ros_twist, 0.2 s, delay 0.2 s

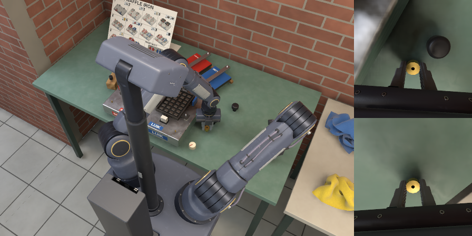R 472 -307 845, 0 0 -100, 71 -70 0, 24. L 473 18 846, 1 0 -100, 50 -86 0, 24. Base. Camera -381 -335 2096, 52 32 -79, 51 -86 -1

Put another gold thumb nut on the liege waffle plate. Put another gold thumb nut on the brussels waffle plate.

right_twist: {linear: {x: 0.001, y: 0.024, z: 0.064}, angular: {x: 0.01, y: 0.01, z: 0.17}}
right_gripper: {position: 0.000}
left_twist: {linear: {x: 0.005, y: 0.001, z: 0.079}, angular: {x: 0.00, y: 0.00, z: 0.00}}
left_gripper: {position: 0.000}
cmd_vel: {linear: {x: 0.000, y: 0.000}, angular: {z: 0.00}}
